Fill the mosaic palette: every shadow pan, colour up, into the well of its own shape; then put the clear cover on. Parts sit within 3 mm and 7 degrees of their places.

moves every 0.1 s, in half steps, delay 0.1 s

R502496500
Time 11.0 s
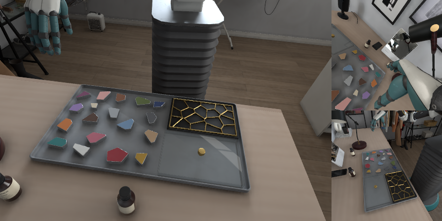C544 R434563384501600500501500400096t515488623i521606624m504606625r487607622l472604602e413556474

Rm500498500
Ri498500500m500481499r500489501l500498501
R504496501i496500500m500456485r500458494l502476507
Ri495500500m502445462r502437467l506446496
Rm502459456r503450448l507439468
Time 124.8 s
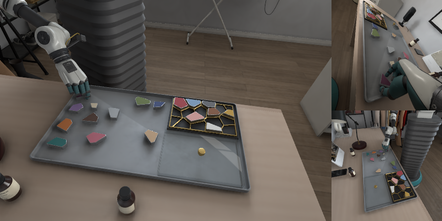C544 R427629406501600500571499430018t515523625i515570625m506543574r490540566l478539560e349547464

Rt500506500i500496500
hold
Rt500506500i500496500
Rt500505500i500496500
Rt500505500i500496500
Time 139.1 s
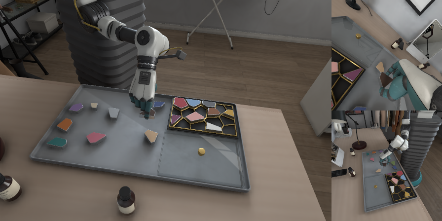C544 R495617373500600501486501401024t515520624i515573625m507545562r490543556l478542551e440572453

R596502497
R586504498
R568510499500502498500
R552516500
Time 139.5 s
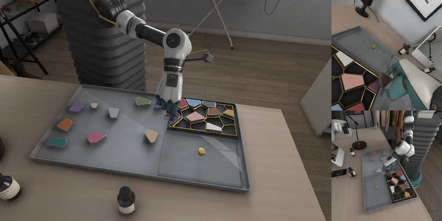C544 R515618372499600500485500401024t515520624i515573625m507545562r490543556l478542551e457563448

R532518502
R520514501
hold
Rt500511498
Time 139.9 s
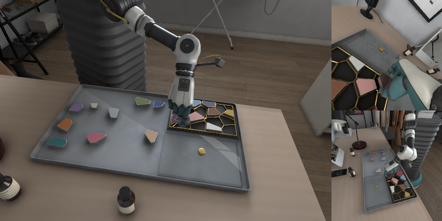C544 R522622372500600501485501401024t515520624i515573625m507545562r490543556l478542551e464557445

hold
hold
hold
hold
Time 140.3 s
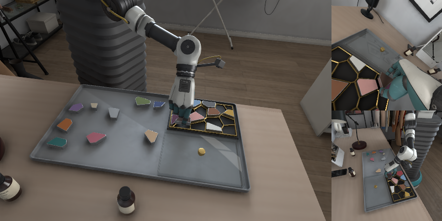C544 R523622372500600501485501401024t514520624i515573625m507545562r490543556l478542551e464556445

hold
R498496502
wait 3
R500504504500502502500
R500512504
R500514504498502500500
R500512504
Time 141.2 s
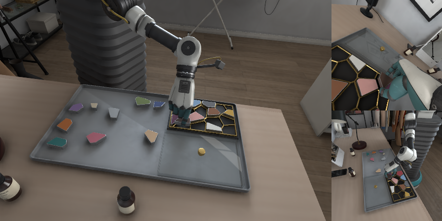C544 R523624372499600501484501401024t514520624i515573625m507545562r490543556l478542551e465556444

R500508502
R500504502
hold
R500500502t500509499i501492499
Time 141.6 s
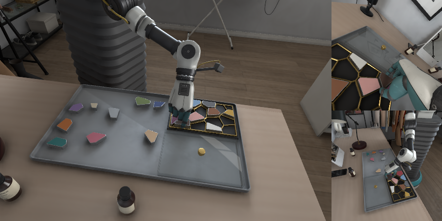C544 R523626372500600500483500401024t514520624i515573625m507545562r490543556l478542551e465555444

Rt500503500i500497500
Rt500499500i500501500
Rt500497500i500503500
Rt500497500
